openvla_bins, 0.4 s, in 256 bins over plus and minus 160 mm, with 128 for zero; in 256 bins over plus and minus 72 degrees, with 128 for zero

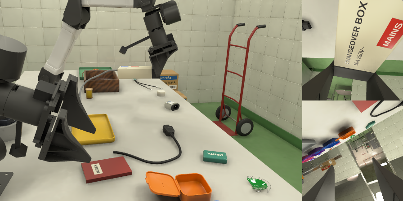R -120 81 509, 90 33 29, -6 -56 82, 75. L 22 -103 977, 33 91 27, 1 -28 96, 60. Camera 358, 4 -95 -31

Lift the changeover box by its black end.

128 128 128 128 128 128 255 116 111 148 128 88 117 169
